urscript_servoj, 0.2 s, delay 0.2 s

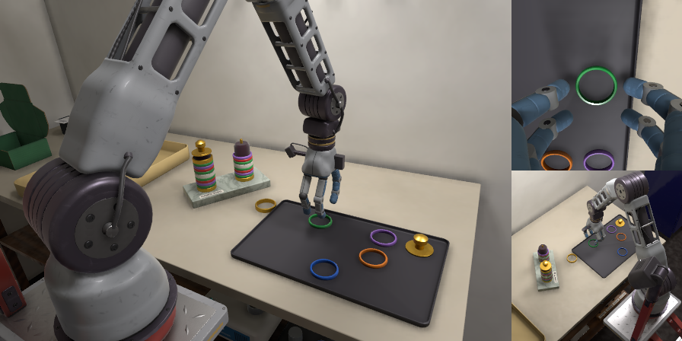R joints 15 35 115 1 31 -14, 767 -126 58, 0 1 -100, 100 -2 0, 53, tips 18 -35 146, 18 35 146, -18 34 146, -18 -35 146. Torso joints 406. Base. Camera 60 -411 524, 75 49 -44, 52 -85 -7
servoj([0.2570, 0.6041, 2.0002, 0.0105, 0.5430, -0.2431])
rq_move(147)
set_thumb([0.018, -0.035, 0.146])
set_index([0.018, 0.035, 0.146])
set_middle([-0.018, 0.034, 0.146])
set_ring([-0.018, -0.035, 0.146])
set_torso([0.406])
set_base([0.000, 0.000, 0.0000])

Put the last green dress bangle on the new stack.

servoj([0.2572, 0.6190, 2.0026, 0.0092, 0.5251, -0.2423])
rq_move(146)
set_index([0.018, 0.036, 0.146])
